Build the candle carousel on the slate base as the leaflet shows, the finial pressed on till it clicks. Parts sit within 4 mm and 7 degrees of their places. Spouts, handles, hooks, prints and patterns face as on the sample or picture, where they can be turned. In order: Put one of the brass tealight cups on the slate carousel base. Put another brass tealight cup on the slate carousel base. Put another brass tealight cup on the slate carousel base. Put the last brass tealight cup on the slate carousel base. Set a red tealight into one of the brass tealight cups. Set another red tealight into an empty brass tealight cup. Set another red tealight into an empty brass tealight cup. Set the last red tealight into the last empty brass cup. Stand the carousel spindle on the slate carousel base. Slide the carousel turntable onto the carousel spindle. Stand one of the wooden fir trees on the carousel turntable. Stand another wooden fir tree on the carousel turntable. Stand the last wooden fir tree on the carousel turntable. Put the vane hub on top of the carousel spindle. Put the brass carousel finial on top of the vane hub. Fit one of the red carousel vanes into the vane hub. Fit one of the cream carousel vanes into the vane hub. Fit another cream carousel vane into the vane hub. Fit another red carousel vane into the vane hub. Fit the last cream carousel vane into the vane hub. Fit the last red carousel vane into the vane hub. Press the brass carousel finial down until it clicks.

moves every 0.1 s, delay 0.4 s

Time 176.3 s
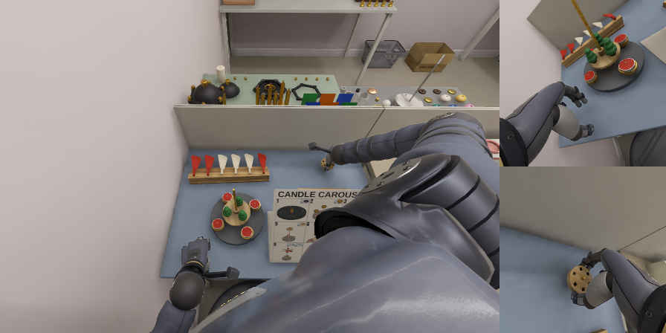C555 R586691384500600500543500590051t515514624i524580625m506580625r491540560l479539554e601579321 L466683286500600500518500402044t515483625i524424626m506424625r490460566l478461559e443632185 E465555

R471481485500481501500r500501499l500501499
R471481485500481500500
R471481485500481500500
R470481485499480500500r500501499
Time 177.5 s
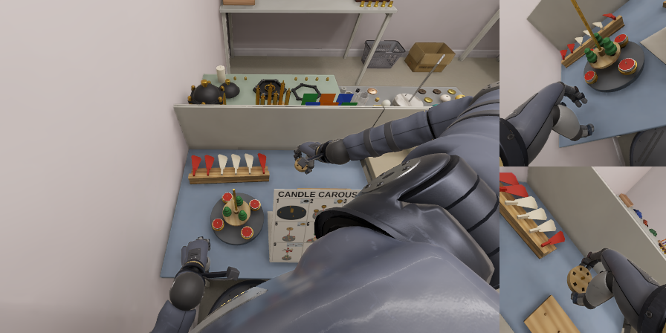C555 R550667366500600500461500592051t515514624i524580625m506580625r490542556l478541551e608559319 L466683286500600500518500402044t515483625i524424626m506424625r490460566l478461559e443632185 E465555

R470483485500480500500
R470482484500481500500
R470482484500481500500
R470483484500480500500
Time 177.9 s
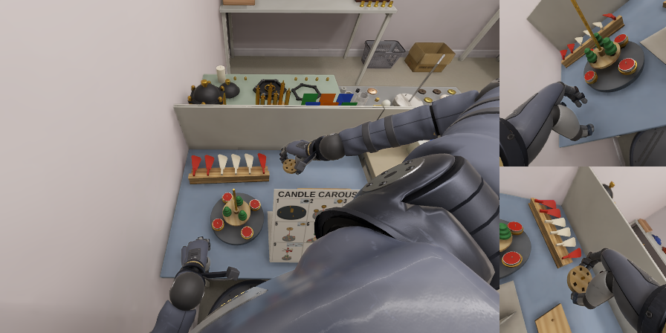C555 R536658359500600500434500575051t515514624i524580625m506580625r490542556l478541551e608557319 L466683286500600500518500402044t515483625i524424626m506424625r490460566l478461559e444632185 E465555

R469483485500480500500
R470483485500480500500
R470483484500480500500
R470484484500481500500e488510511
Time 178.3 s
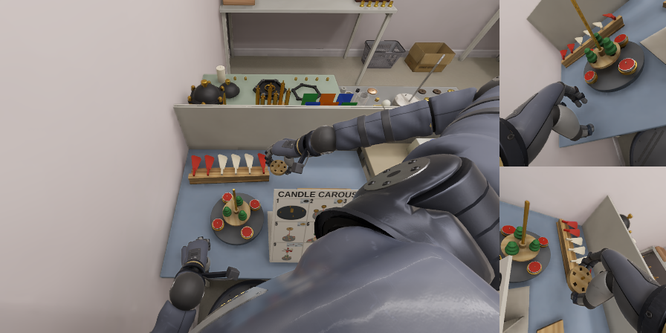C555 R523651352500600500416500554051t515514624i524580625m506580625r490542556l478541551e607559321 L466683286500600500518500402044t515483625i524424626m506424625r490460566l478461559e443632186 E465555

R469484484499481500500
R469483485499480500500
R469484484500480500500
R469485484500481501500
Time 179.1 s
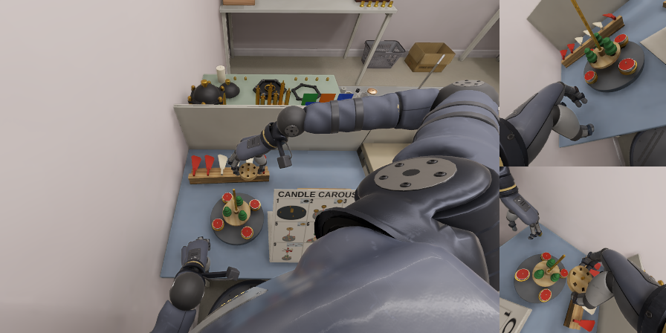C555 R497637339500600500400500498051t515514624i524580625m506580625r490542556l478541551e595569330 L466683286500600500518500402044t515483625i524424626m506424625r490460566l478461559e444632185 E465555

R490499495500496500500
hold
hold
hold
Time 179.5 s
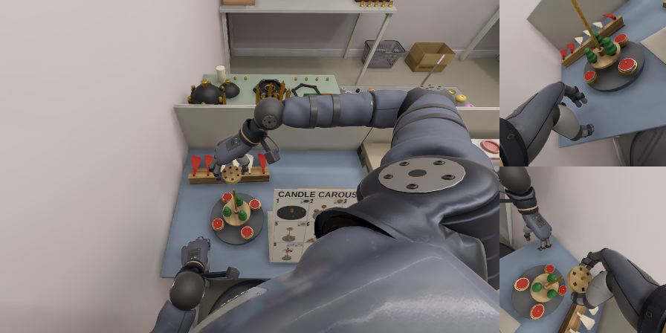C555 R486633334500600500403500478051t515514624i524580625m506580625r490542556l478541551e588574335 L466683286500600500518500402044t515483625i524424626m506424625r490460566l478461559e444632185 E465555

hold
hold
hold
hold
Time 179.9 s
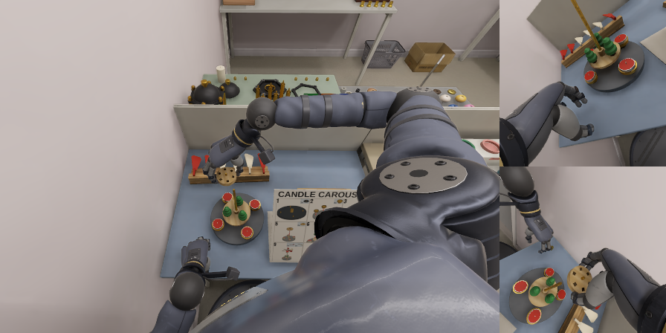C555 R484632332500600500403501474051t515514624i524580625m506580625r490542556l478541551e585576336 L466683286500600500518500402044t515483625i524424626m506424625r490460566l478461559e443632185 E465555

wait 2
R505502495
R510504490
R511504489
R508503492
R505503494
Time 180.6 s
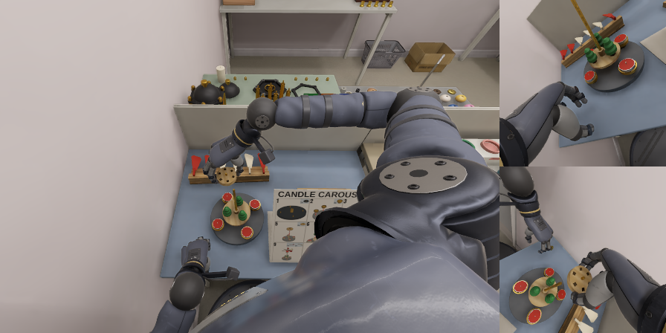C555 R484632332500600500403500474051t515514624i524580625m506580625r490542556l478541551e585576336 L466683286500600500518500402044t515483625i524424626m506424625r490460566l478461559e443632185 E465555

R504504496500500499500
R502504498
R501503499
R500503499
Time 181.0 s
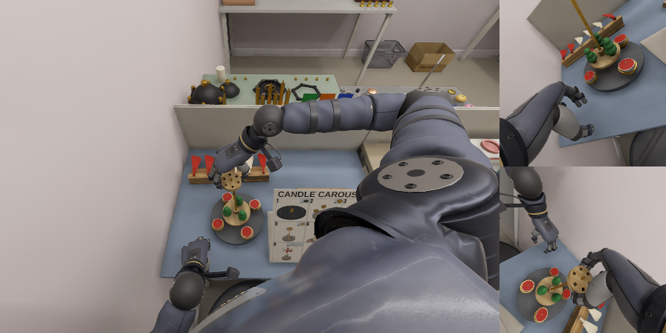C555 R488634328500600500403500474051t515514624i524580625m506580625r490542556l478541551e589574334 L466683286500600500518500402044t515483625i524424626m506424625r490460566l478461559e443632186 E465555

R500503500
R500504500
R500505500
R500506500
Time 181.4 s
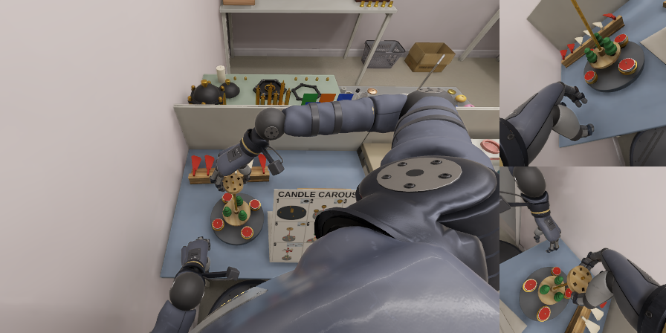C555 R489636328501600501403501474051t515514624i524580625m506580625r490542556l478541551e589575333 L466683286500600500518500402044t515483625i524424626m506424625r490460566l478461559e443632185 E465555

R500506500
hold
hold
Rt500518497i500491499r500501500
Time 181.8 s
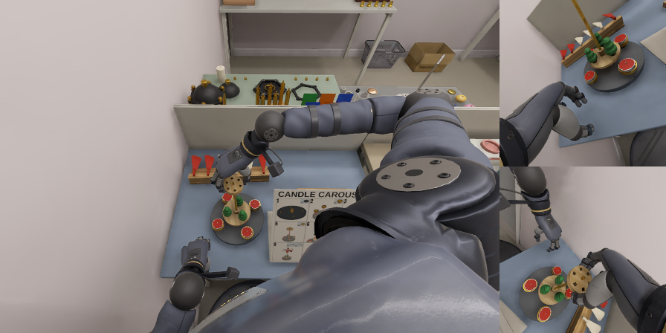C555 R489638328501600500403501474051t515514624i524580625m506580625r490542556l478541551e589575333 L466683286500600500518500402044t515483625i524424626m506424625r490460566l478461559e444632185 E465555

hold
R500500500
R500503499
R500506499
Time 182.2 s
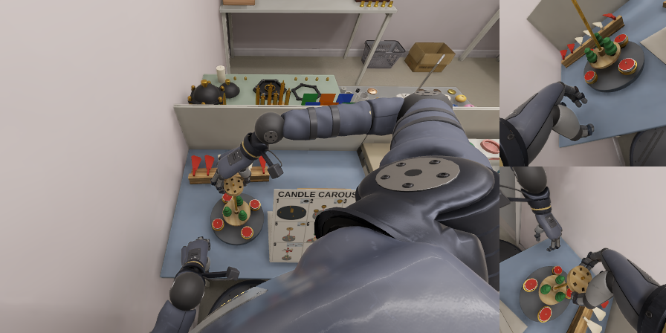C555 R489639328501600500403501474051t515514624i524580625m506580625r490542556l478541551e589576333 L466683286500600500518500402044t515483625i524424626m506424625r490460566l478461559e443632185 E465555

R500507499
R500506500
R500504500
hold
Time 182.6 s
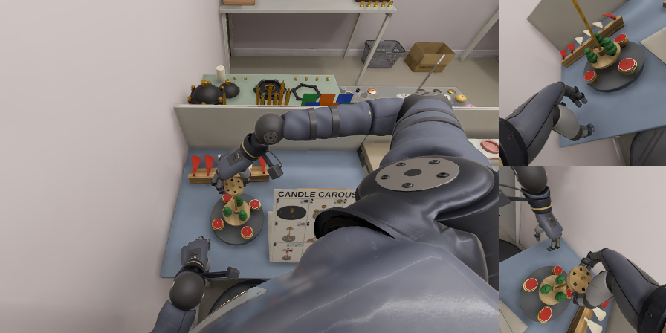C555 R489640327501600500403501474051t515514624i525580625m506580625r490543556l478541551e589576333 L466683286500600500518500402044t515483625i524424626m506424625r490460566l478461559e443632185 E465555

hold
hold
Rt501509499i500496499m499495499
Rt500501500i500499500m500499500
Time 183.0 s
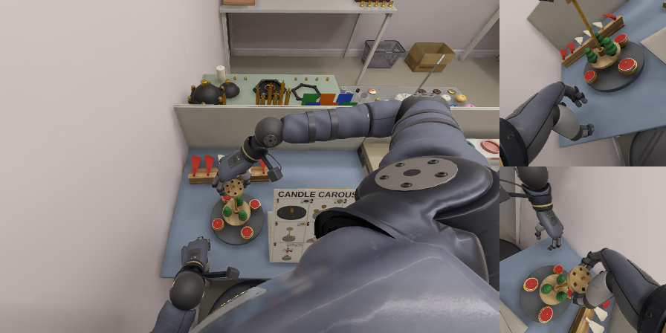C555 R489642327501600500403501474051t514514624i525580625m506580625r490543556l478541551e589577333 L466683286500600500518500402044t515483625i524424626m506424625r490460566l478461559e443632185 E465555

Rt500499500i500502500m500502500
Rt500498500i500503500m500503500
Rt500497500i500504500m500504500
Rt500494500i500505500m500505500r500499502l500499501
Rt500495500i499503500m500503500r500498504l500499504
Rr500499503l500499503
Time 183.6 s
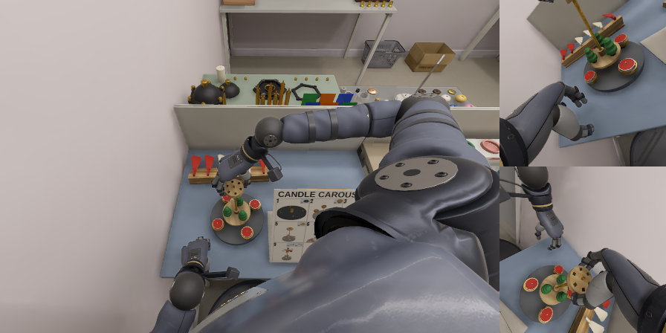C555 R489642327501600500403501474054t515512624i525581625m506581625r490543556l478541551e589577333 L466683286500600500518500402044t515483625i524424626m506424625r490460566l478461559e443632185 E465555

Rr500499506l501499505
Rl501499504
R500495500r500499505l501499504
R500487500r500500502l500500502
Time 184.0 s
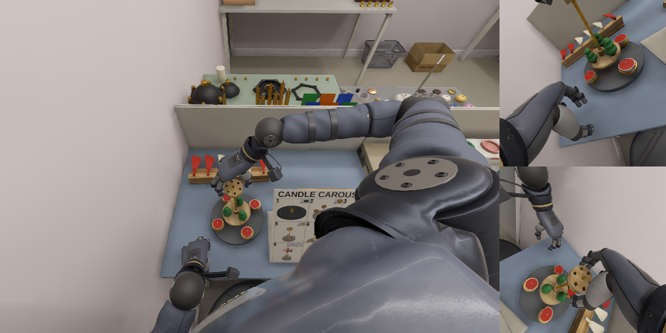C555 R489642327501600500403501474064t514507624i524587625m506586625r490542558l478540553e589577333 L466683286500600500518500402044t515483625i524424626m506424625r490460566l478461559e443632185 E465555

R498477502500501500500r500500502
R495469506500504500500
R490465514500509500500e496487507
R483462524500514500500e490490510
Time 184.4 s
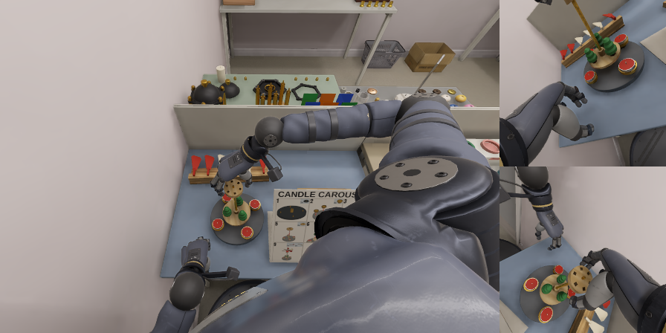C555 R489641327501600500403501474065t514506624i524587625m506586625r490540565l479539559e589576333 L466683286500600500518500402044t515483625i524424626m506424625r490460566l478461559e443632185 E465555

R478464530500517500500
R477468531500516501500
R480477527500513501500
R486490519500509500500
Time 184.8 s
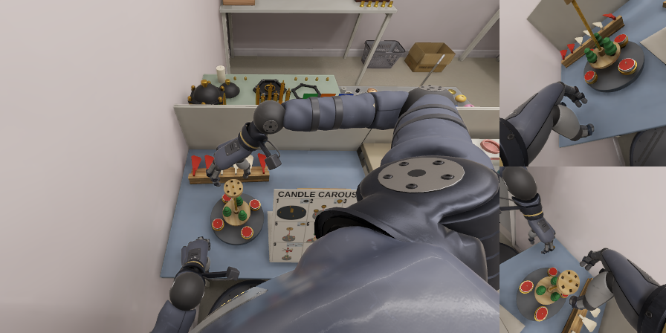C555 R486627332501600501401501483065t515506624i524587625m506586625r490540566l479539559e587572336 L466683286500600500518500402044t515483625i524424626m506424625r490460566l478461559e443632186 E465555

R492499511
R497501504500501500500
hold
hold
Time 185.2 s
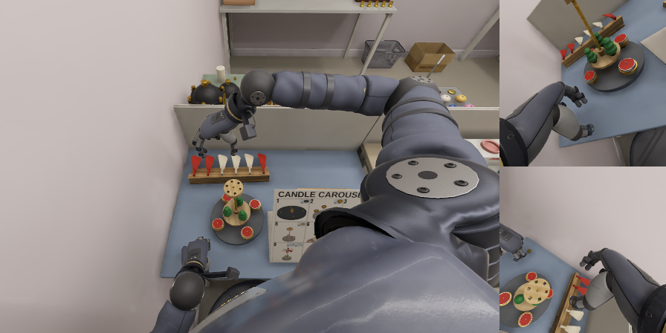C555 R478616343500600500400500503065t514506624i524587625m506586625r490540566l479539559e581572339 L466683286500600500518500402044t515483625i524424626m506424625r490460566l478461559e444632185 E465555

B498500496
B491500484
B481501466
R504499498 B472501449
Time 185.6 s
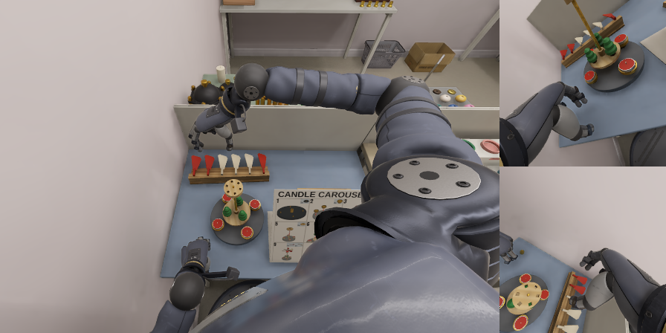C555 R476616346500600500400500507065t514506624i524587625m506586625r490540566l479539559e579572340 L466683286500600500518500402044t515483625i524424626m506424625r490460566l478461559e443632185 E465555

R506498497501501501500 L504498497 B466502438
R505498497 B462502433
B462502433
L499500500 B466502440
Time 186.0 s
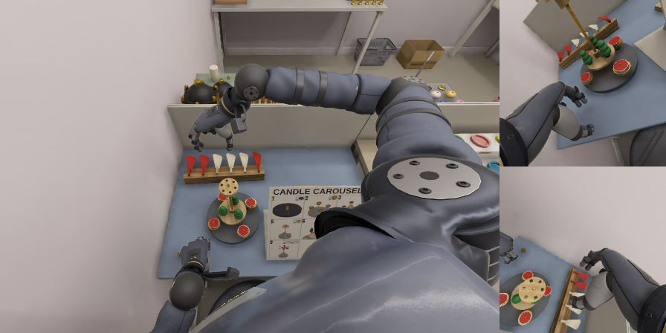C555 R476616345501600499400501507065t514506624i524587625m506586625r490540566l479539559e584572336 L467683285501600500518500402044t515483625i524424626m506424625r490460566l478461559e445632184 E465555

B472502449
R497501501 B480501465
L498501501 B490500484
R496501501
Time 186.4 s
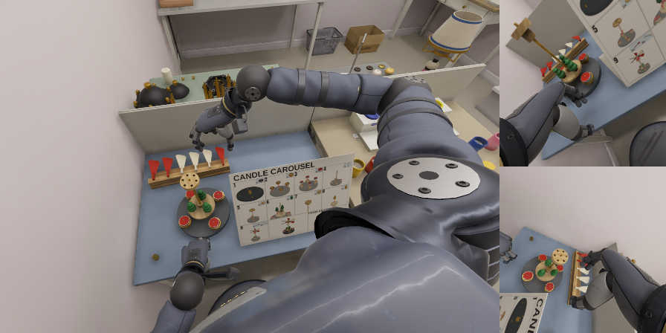C555 R476616346500600500400500508065t514506624i524587625m506586625r490540566l479539559e582572337 L465683286500600500518500402044t515483625i524424626m506424625r490460566l478461559e443632186 E465555

hold
hold
hold
hold
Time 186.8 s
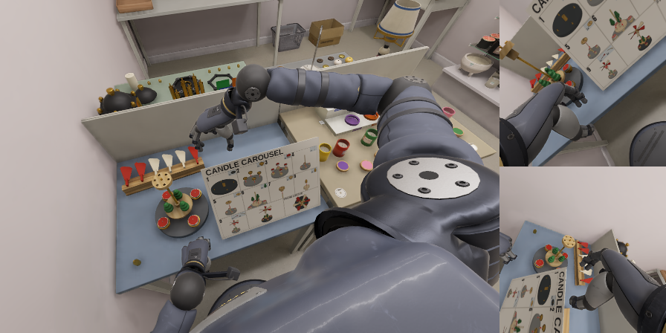C555 R476616346500600501400499508065t514506624i524587625m506586625r490540566l479539559e578572341 L465683286500600500518500402044t515483625i524424626m506424625r490460566l478461559e442632186 E464555

hold
hold
hold
E504500
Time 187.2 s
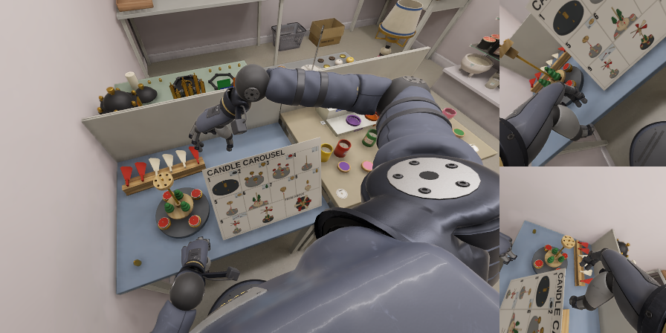C555 R476616346500600500400500508065t514506624i524587625m506586625r490540566l479539559e580572339 L466683286500600500518500402044t515483625i524424626m506424625r490460566l478461559e444632185 E465555

E523500
E554500
E588500
E612500
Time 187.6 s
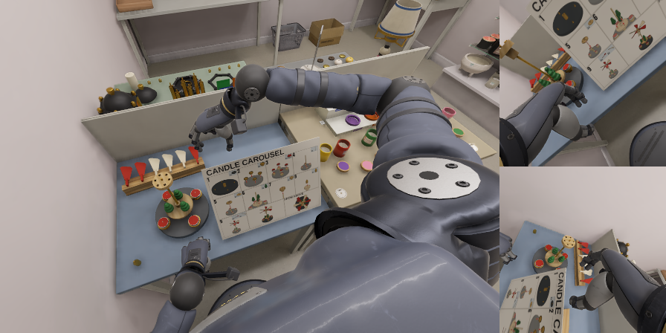C555 R476616346500600500400500508065t514506624i524587625m506586625r490540566l479539559e579572340 L466683286500600500518500402044t515483625i524424626m506424625r490460566l478461559e444632185 E465555

E620500
E609500
E580500
hold
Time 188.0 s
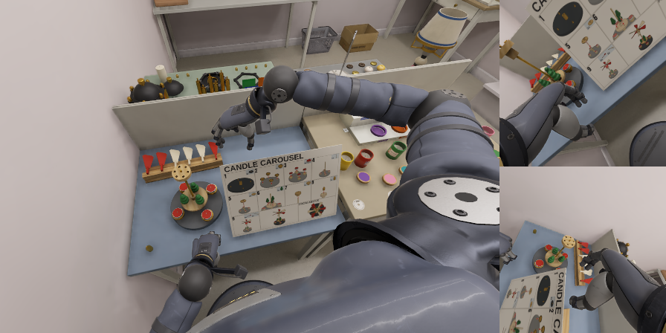C555 R497616348500600500403500525065t515506624i524587625m506586625r490540566l479539559e597572324 L476683291500600500500500400044t515483625i524424626m506424625r490460566l478461559e436632197 E475555

hold
hold
hold
hold
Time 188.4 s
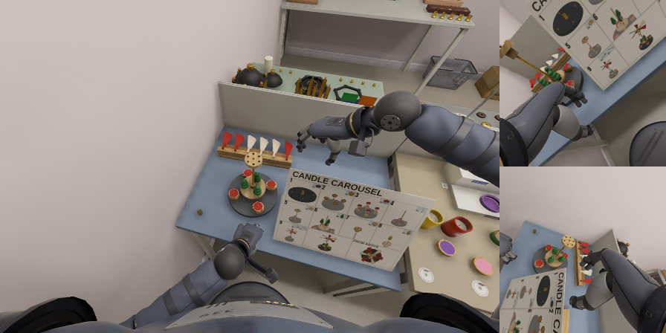C555 R550616337500600500425500566065t514506624i524587625m506586625r490540566l479539559e629572270 L506683296500600500455500411044t515483625i524424626m506424625r490460566l478461559e427632229 E502555

hold
hold
L495494504500499500500t500494500i500506500m500505500
L489490510500497500500
L478491519500492500500t500498500i500501500m500501500
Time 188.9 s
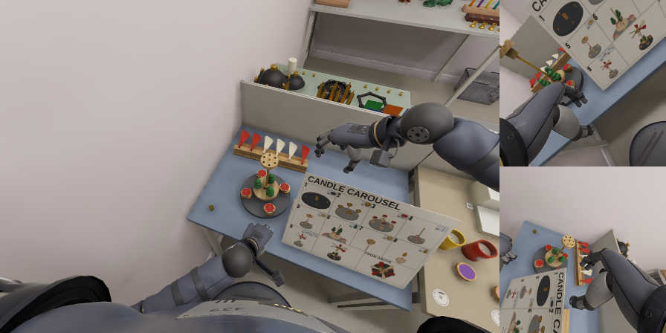C555 R557616334500600500430500571065t514506624i524587625m506586625r490540566l479539559e631572261 L510683295500600500449500414044t515483625i524424626m506424625r490460566l478461559e427632234 E506555

L468496526500487500500t501494499i499503499m500503499r500500499l501500499
L461501532500484500500t500499500i500501500m500501500l501500500
L458504535500483500500t500496499i500503500m500502500
L457507536500482500500t500501500i500499500r499500500
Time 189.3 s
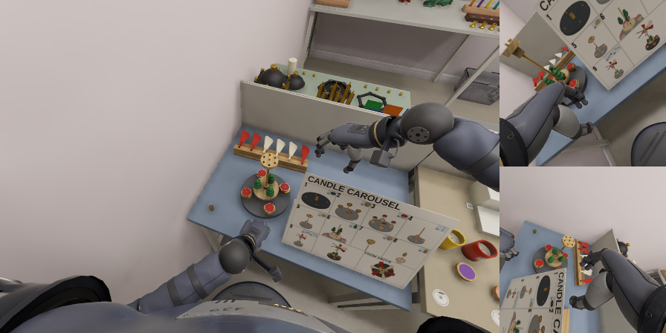C555 R557616334500600500430500571065t515506624i524587625m506586625r490540566l479539559e631572261 L505680300500600500454500411035t515479625i524429626m506428625r490460566l478461559e425631235 E506555

L457509536500482500500i500499500e495499508
L458509536500482501500i500499500e496500510
L458510535500482501500e499500511
L460511534500482500500e502501511
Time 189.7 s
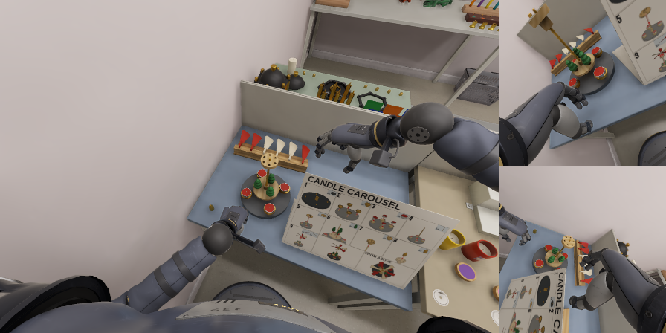C555 R557616334500600500430500571065t514506624i524587625m506586625r490540566l479539559e631572261 L490681312500600500474500403030t515475624i524431625m506429625r490460566l479461559e422631236 E506555

L463513532501484500500e504501512
L472513525501488500500e504501511
L481512515500492501500
L490507507500496501500
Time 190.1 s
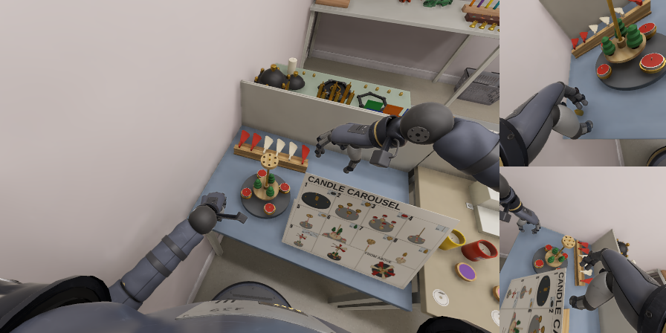C555 R557616334500600500430500571065t514506624i524587625m506586625r490540566l479539559e631572261 L470686329500600499504499400032t515477624i524430625m506430625r490460566l479461559e421630241 E506555

hold
L500500500
hold
hold
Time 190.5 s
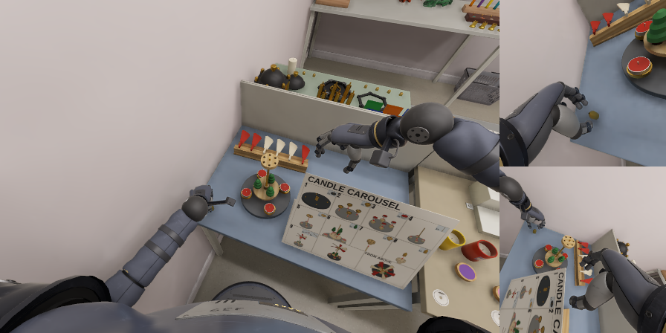C555 R557616334500600500430500571065t514506624i524587625m506586625r490540566l479539559e631572261 L461691337500600500517500401032t515477624i524430625m506430625r490460566l479461559e422631244 E506555

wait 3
L501506500
L502513500
L502515500
L502514500
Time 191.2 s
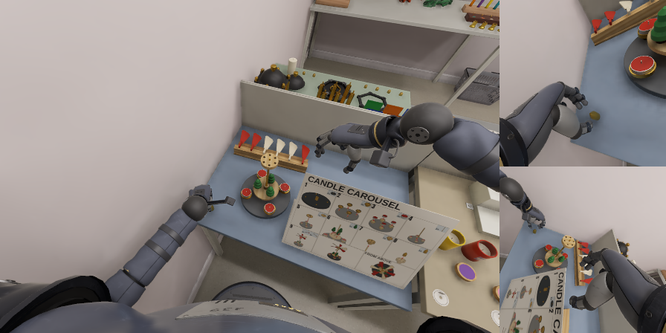C555 R557616334500600500430500571065t514506624i524587625m506586625r490540566l479539559e631572261 L461691337500600500517500401032t515477624i524430625m506430625r490460566l479461559e423631245 E506555

L501513500
L500512500
L499507500
hold
